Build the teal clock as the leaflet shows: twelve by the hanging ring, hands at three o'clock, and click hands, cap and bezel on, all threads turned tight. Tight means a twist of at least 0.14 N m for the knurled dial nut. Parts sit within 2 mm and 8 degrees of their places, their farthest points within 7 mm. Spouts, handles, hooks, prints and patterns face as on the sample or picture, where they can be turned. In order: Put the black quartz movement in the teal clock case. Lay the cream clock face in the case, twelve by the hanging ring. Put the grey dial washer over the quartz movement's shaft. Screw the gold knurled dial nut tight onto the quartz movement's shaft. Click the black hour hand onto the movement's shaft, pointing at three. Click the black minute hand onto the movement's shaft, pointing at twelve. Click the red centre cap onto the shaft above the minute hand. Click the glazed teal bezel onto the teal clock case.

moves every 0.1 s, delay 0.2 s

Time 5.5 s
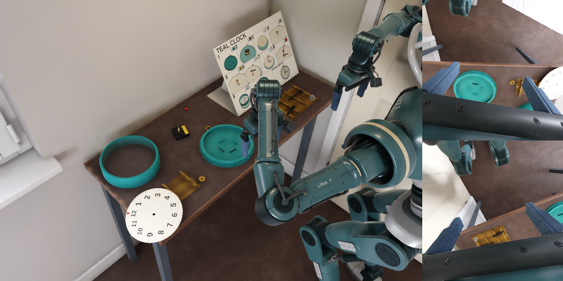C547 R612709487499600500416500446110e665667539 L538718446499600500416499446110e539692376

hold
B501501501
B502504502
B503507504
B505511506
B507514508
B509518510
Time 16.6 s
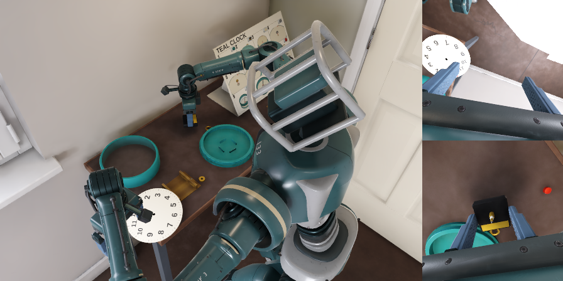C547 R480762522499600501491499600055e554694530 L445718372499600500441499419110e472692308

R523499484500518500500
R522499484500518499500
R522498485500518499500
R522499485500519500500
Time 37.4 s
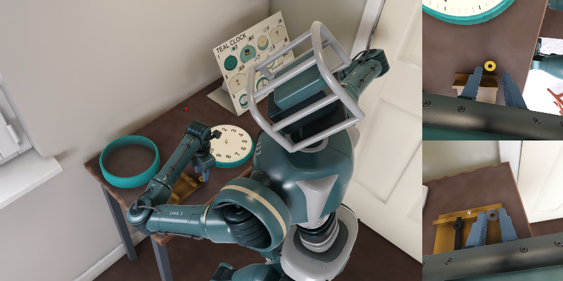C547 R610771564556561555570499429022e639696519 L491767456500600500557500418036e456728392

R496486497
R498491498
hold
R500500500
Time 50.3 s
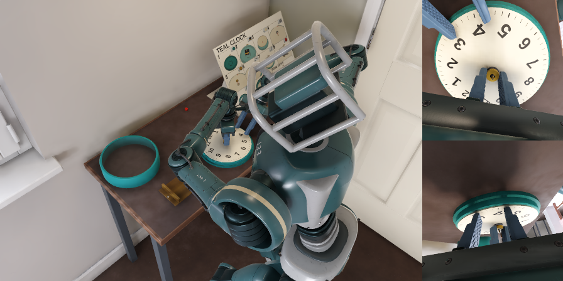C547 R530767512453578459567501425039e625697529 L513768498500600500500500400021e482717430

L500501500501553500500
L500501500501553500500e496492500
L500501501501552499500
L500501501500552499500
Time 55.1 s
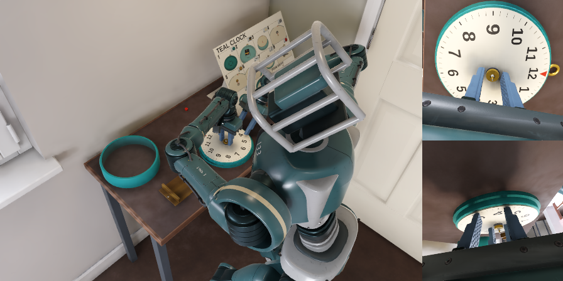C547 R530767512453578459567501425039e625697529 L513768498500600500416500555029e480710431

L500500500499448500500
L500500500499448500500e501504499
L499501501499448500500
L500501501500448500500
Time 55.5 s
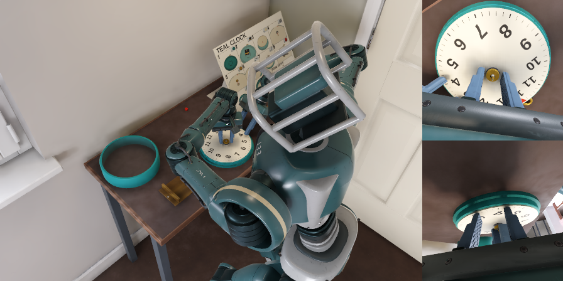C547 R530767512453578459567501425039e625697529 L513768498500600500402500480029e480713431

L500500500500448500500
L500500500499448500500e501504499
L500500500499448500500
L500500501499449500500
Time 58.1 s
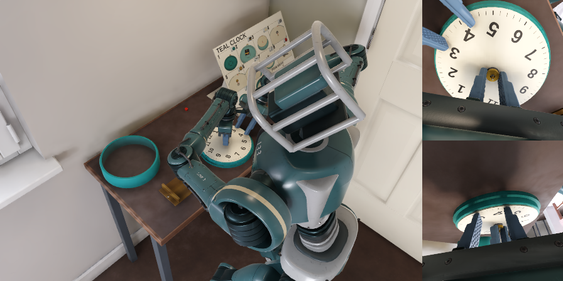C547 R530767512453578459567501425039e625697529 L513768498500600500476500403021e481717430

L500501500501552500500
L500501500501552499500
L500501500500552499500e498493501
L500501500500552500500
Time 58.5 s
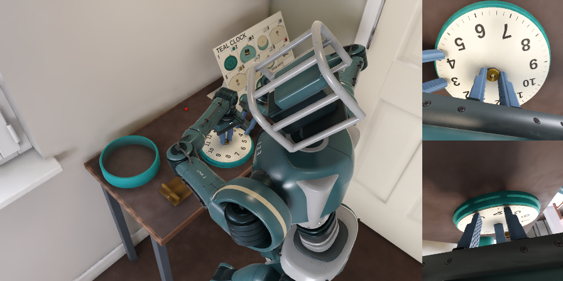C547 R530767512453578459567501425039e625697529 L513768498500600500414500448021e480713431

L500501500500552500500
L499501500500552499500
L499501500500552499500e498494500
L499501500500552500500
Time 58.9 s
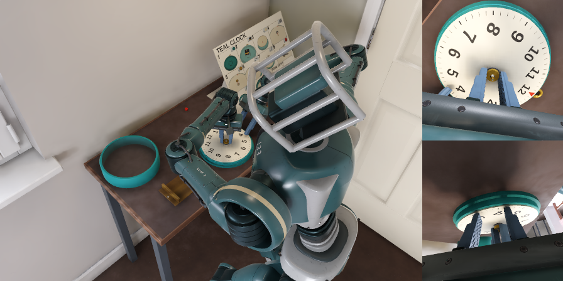C547 R530767512453578459567501425039e625697529 L513768498499600500403499524021e480711431

L500501500500552500500
L500501500500552500500
L500501500500552500500
L499501500500552499500e499494501
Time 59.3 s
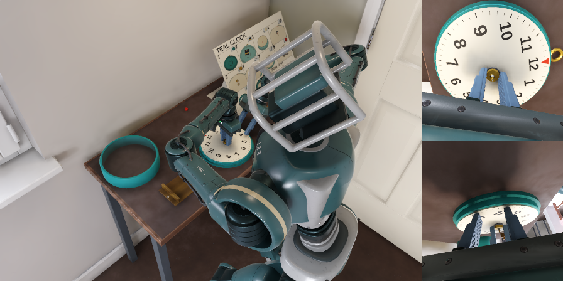C547 R530767512453578459567501425039e625697529 L513768498500600500448500586021e479709431

L499501500500552499500
L499501500501552500500
L499501500501552500500
L500501500500552500500
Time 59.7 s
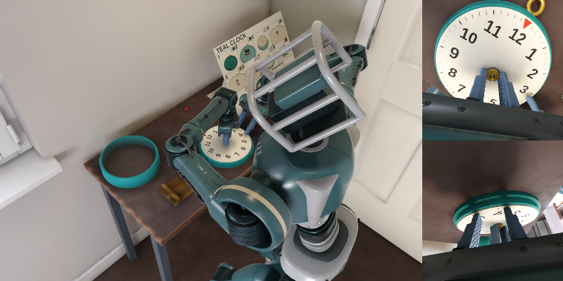C547 R530767512453578459567501425039e625697529 L513768498500600500524500597021e479707431

L500501500500552500500e500495501
L500501500501552500500
L500501500501552499500
L500501500500552499500
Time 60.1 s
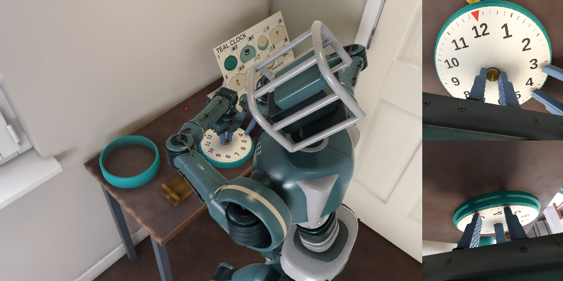C547 R530767512453578459567501425039e625697529 L513768498500600500586501552021e479706432

L500501500500548499500e500496501
L500501500500530499500
L500501500500511499500
hold
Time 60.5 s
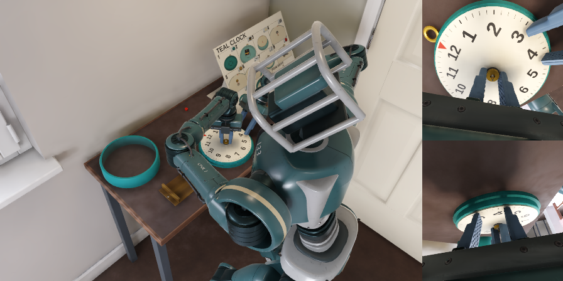C547 R530767512453578459567501425039e625697529 L513768498499600500598501478021e479705432

hold
L500501500500500500510
L500501500500500500508
hold
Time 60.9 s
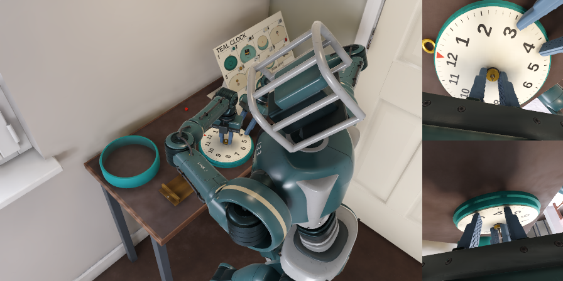C547 R530767512453578459567501425039e625697529 L513768498500600500595500469021e479704432

hold
L500500501500496499500
L500500501500478499500
L499500500499459500500
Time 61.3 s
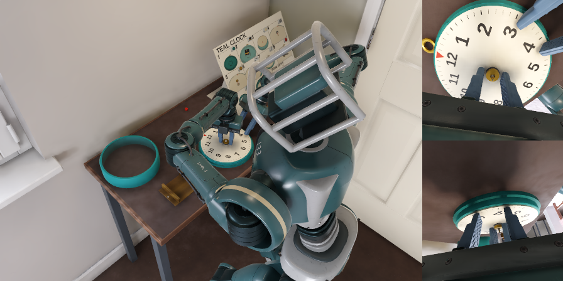C547 R530767512453578459567501425039e625697529 L513768498499600500595501469029e479704432

L500500500499450500500
L500501501499448500500
L500501501499448501500e501499500
L500500500499448501500
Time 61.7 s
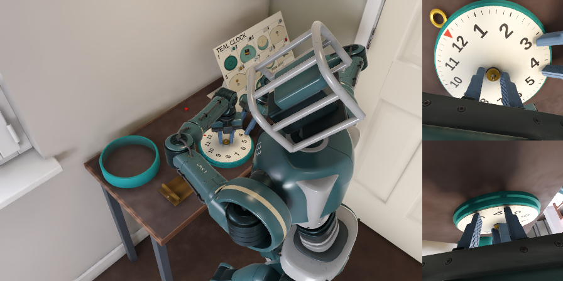C547 R530767512453578459567501425039e625697529 L513768498500600500598500520029e479706432

L500500500500448500500
L500501500500448500500
L499500501499448500500
L500500501499448500500e501502500
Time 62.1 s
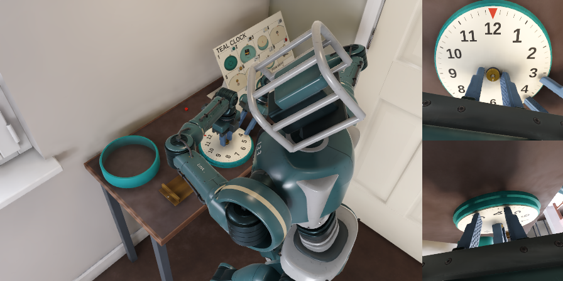C547 R530767512453578459567501425039e625697529 L513768498500600500555500583029e479707431

L500500500499448500500
L500500500500448500500
L500501501500448501500
L500501501499448500500e501502500
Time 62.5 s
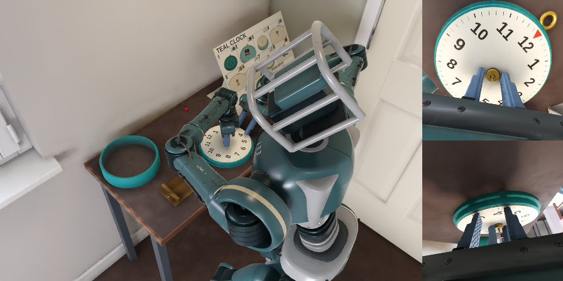C547 R530767512453578459567501425039e625697529 L513768498500600500480500598029e479708431

L500500500499448500500
L499500500499448500500
L500501500499448500500
L500501501500448500500
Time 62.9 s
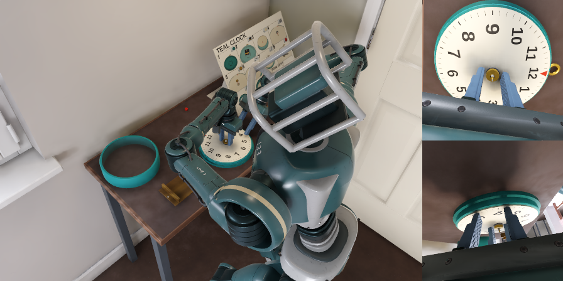C547 R530767512453578459567501425039e625697529 L513768498500600500417500555029e479710431

L500500501500448500500e500503499
L500500500499448500500
L500500500499448500500
L500501501500448500500
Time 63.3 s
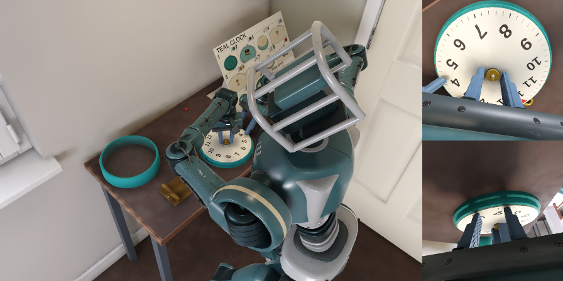C547 R530767512453578459567501425039e625697529 L513768498500600500402500480029e480712431

L500501501500448500500
L500500500499448500500e501504499
L500500500499449500500
L499500501499449500500
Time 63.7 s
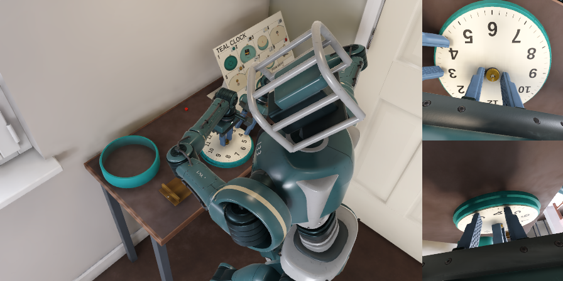C547 R530767512453578459567501425039e625697529 L513769498500600500445500417029e481715430

L500501501500448500500
L500500500500448500500e502506499
L500500500499448500500
L500500501499451500500
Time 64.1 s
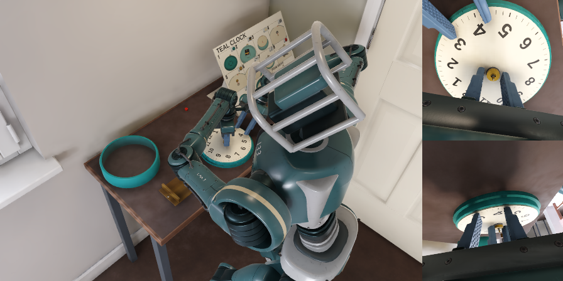C547 R530767512453578459567501425039e625697529 L513768498500600500519500402029e482718430

L500501501500470500500
L500500500500489500500
L500501500
hold
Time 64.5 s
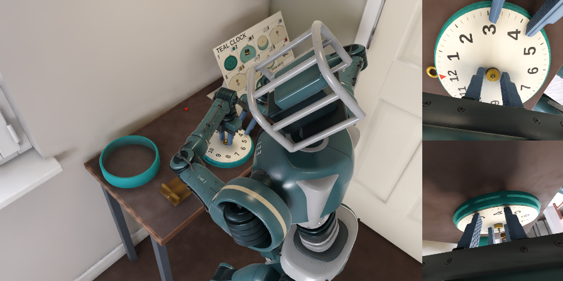C547 R530767512453578459567501425039e625697529 L513768498500600500575500434029e483721430

L500501501500501500487
hold
L500501500500504500500
L499501500500522500500
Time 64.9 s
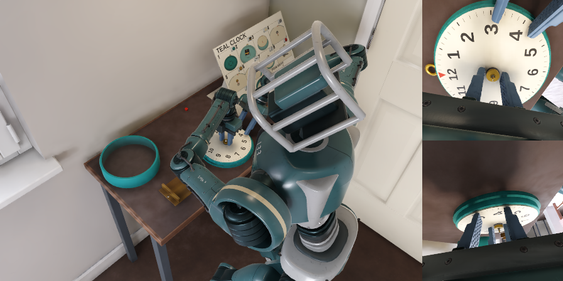C547 R530767512453578459567501425039e625697529 L513769498500600500576500435023e483721430

L499501500500541500500e496492501
L499501500501550500500
L499501500501552500500
L500501501501552500500
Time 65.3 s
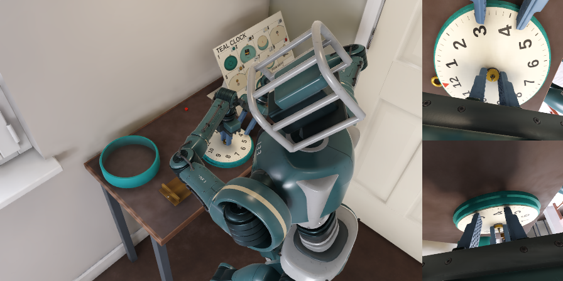C547 R530767512453578459567501425039e625697529 L513769498500600500551500414021e483719430

L500501501501552500500e496491501
L500501501501552500500
L499501501501552500500
L499501501501552500500
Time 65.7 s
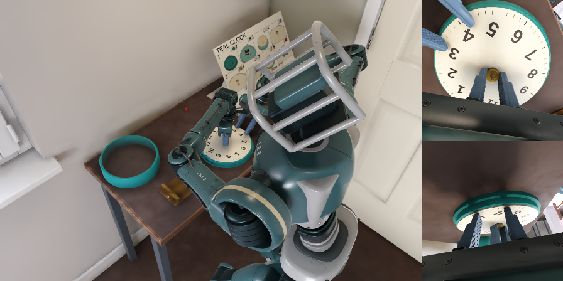C547 R530767512453578459567501425039e625697529 L513769498500600500476500403021e481716430

L499501501501552500500e497493500
L500501501501552499500
L500501500500552499500
L500501500500552500500
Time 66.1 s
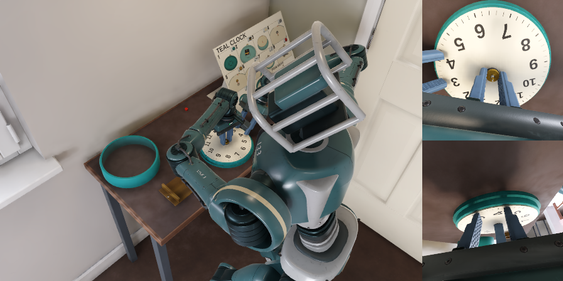C547 R530767512453578459567501425039e625697529 L513769498499600500414500449021e480713431

L500501500501552500500e498493501
L500501500500552499500
L500501500500552499500
L500501500500552500500
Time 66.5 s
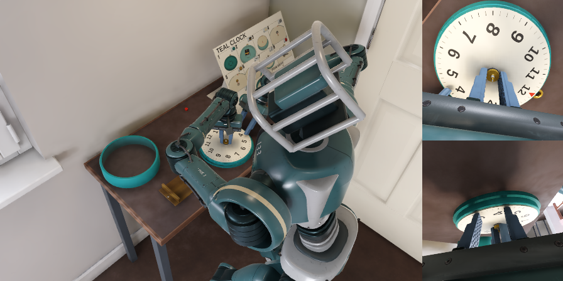C547 R530767512453578459567501425039e625697529 L513769498499600500403499524021e480711431

L500501500500552500500
L500501500500552499500e499494501
L500501500500552499500
L500501500501552500500
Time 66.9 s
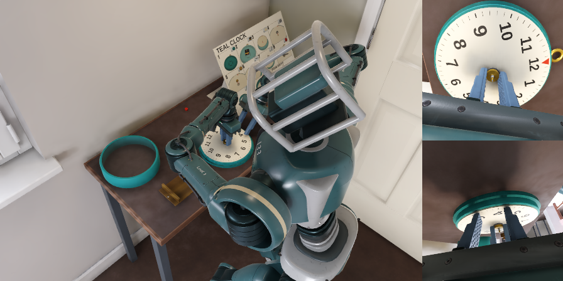C547 R530767512453578459567501425039e625697529 L513769498500600500449500586021e480709431

L500501500501552500500
L500501500500552500500
L500501500500552500500e499494500
L500501500501552499500
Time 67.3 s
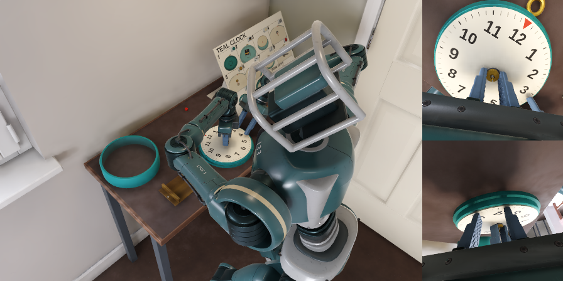C547 R530767512453578459567501425039e625697529 L513769498500600500524500597021e479707431

L500501500501553499500
L500501500500553500500
L500501500500552500500
L499501500500552499500e499496500
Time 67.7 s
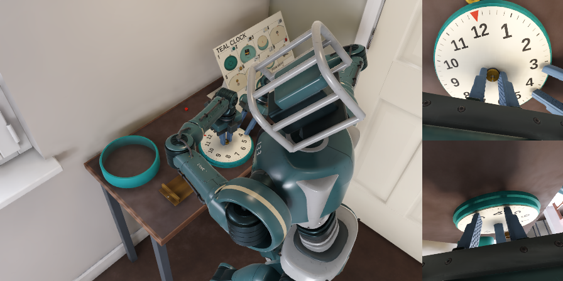C547 R530767512453578459567501426039e625697529 L513769498500600500586500551021e479706432

L499501500501548499500
L499501500500530499500
L499501500500511500500
hold
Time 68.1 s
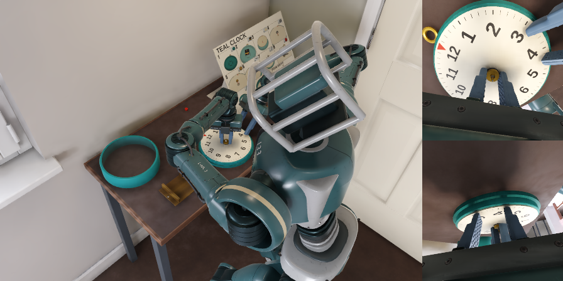C547 R530767512453578459567501425039e625697529 L513769498500600500597500477021e479705432

hold
L499501500500499500510
L499501500500499500508
hold
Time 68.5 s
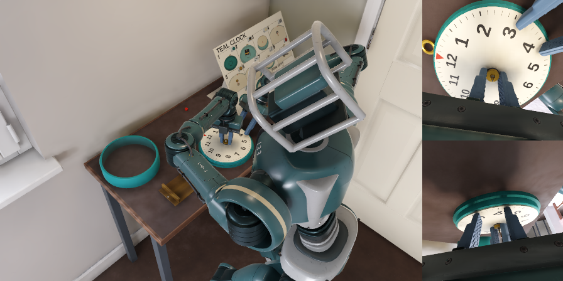C547 R530767512453578459567501425039e625697529 L513769498500600500595500468021e479705432

hold
L501500501500496500500
L500500500499478500500
L500500500499459500500
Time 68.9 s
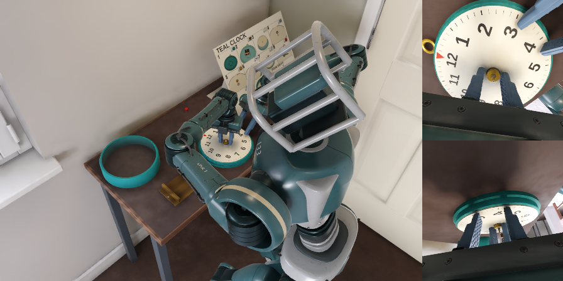C547 R530767512453578459567501425039e625697529 L513769498500600500595501468029e479705432

L500500501500450500500e500500500
L500500501500448500500
L499500500499448500500
L500501500499448500500
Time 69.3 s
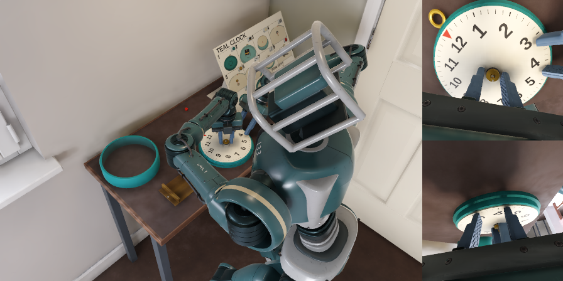C547 R530767512453578459567501425039e625697529 L513769498500600500598500519029e479705432

L500501501500448500500e500501500
L500500501500448500500
L499500500499448500500
L500501500499448500500
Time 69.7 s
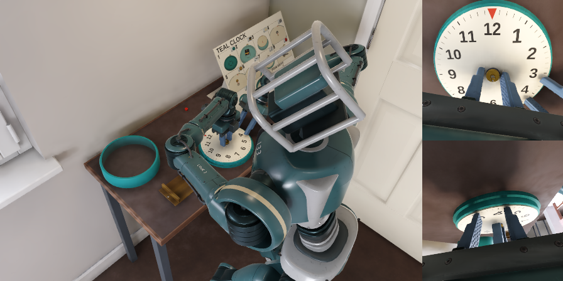C547 R530767512453578459567501425039e625697529 L513769498500600500556500583029e479707432

L500501500499448500500
L500500500499448500500e500501500
L500500501499448500500
L500500501500448501500
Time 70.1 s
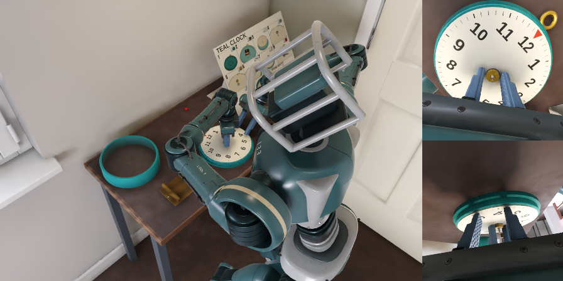C547 R530767512453578459567501425039e625697529 L513769498500600500481500598029e479709431

L500500500500447500500
L500501500499448500500
L500500501499448500500e502502501
L501500501499448500500
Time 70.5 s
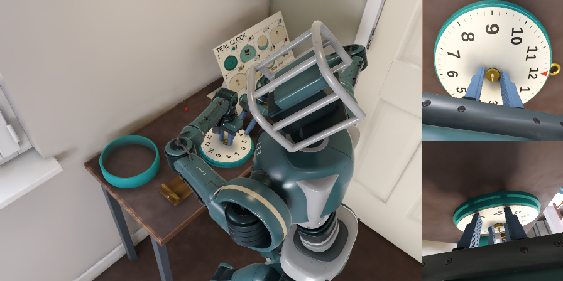C547 R530767512453578459567501425039e625697529 L513769498500600500417500555029e479710431

L499500500500448500500
L500501500500448500500
L500501500499448500500
L500501501499448500500e502504500
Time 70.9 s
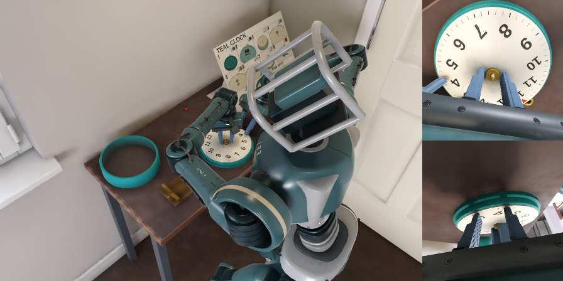C547 R530767512453578459567501425039e625697529 L513769498500600500402500480029e480712431

L500500501499448500500
L500500500500448500500
L500500500500448500500
L499500501499448500500e502505499
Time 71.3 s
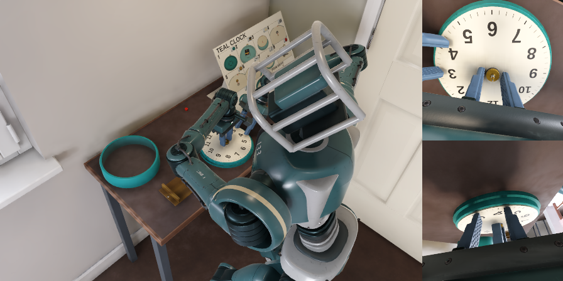C547 R530767512453578459567501425039e625697529 L513769498500600500445500417029e481714431

L500500501499448500500
L500501501500448500500
L500501500500448500500
L500500500499451500500e503505500
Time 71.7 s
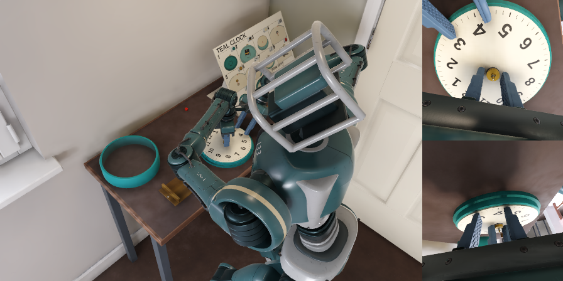C547 R530767512453578459567501425039e625697529 L513769498500600500520500402029e482717430

L500500500499469500500
hold
hold
hold
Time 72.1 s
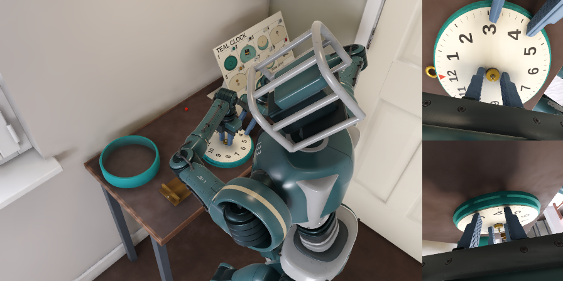C547 R530767512453578459567501425039e625697529 L513769498500600500575500434029e483720430

L500501501500500500487
hold
hold
hold
